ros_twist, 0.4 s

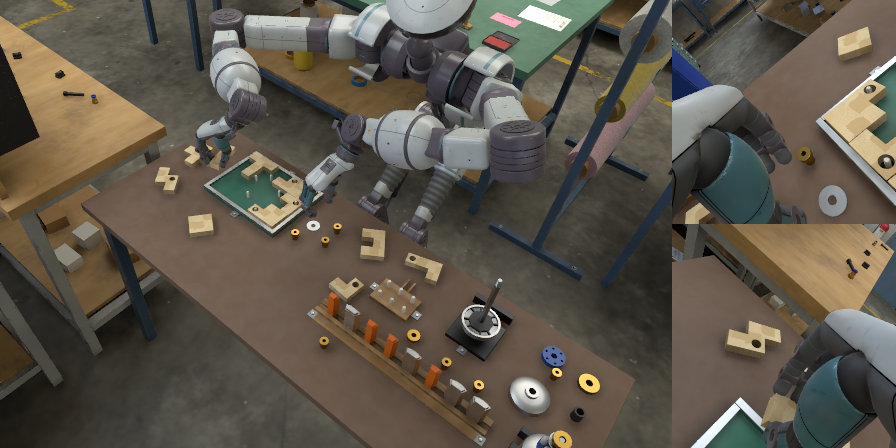R 656 -361 110, 2 1 -100, 29 -96 0, 28, tips 22 31 153, 30 80 154, 6 81 154. L 581 3 115, 0 0 -100, -99 17 0, 49, tips 21 -23 153, 30 -92 155, 5 -92 155. Base. Camera 1453 703 1243, -55 -40 -73, -64 77 6

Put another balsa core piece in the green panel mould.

right_twist: {linear: {x: -0.104, y: 0.010, z: -0.073}, angular: {x: -0.02, y: 0.01, z: -0.63}}
right_gripper: {position: 0.014}
right_thumb: {thumb_x: 0.000, thumb_y: 0.000, thumb_z: 0.000}
right_index: {index_x: 0.000, index_y: 0.000, index_z: 0.000}
right_middle: {middle_x: 0.000, middle_y: 0.000, middle_z: 0.000}
left_twist: {linear: {x: 0.000, y: 0.000, z: 0.000}, angular: {x: 0.00, y: 0.00, z: 0.00}}
left_gripper: {position: 0.049}
left_thumb: {thumb_x: 0.000, thumb_y: 0.000, thumb_z: 0.000}
left_index: {index_x: 0.000, index_y: 0.000, index_z: 0.000}
left_middle: {middle_x: 0.000, middle_y: 0.000, middle_z: 0.000}
cmd_vel: {linear: {x: 0.000, y: 0.000}, angular: {z: 0.000}}
